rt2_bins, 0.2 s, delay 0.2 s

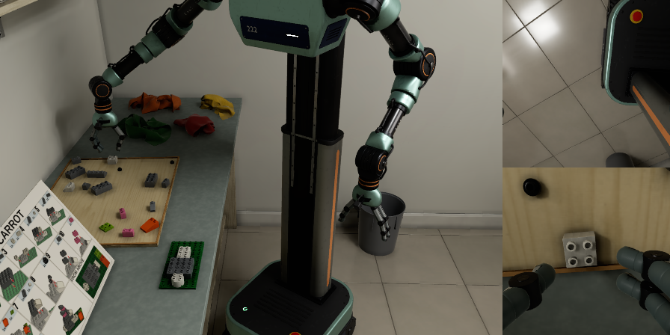R 277 -646 872, 2 -2 -100, 61 -79 3, 47, tips 0 -33 145, 12 31 147, -12 32 147. L 66 299 788, 0 0 -100, 0 -100 0, 126, tips 0 75 145, 12 -74 147, -12 -74 147. Base. Camera 1239 775 1681, -69 -54 -49, -61 80 -2

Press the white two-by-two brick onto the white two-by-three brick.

0 127 130 113 128 128 133 160 128 128 128 128 128 128 128 128 128 128 128 128 128 128 128 0 128 128 128 128 128 128 128 128 128 128 128 128
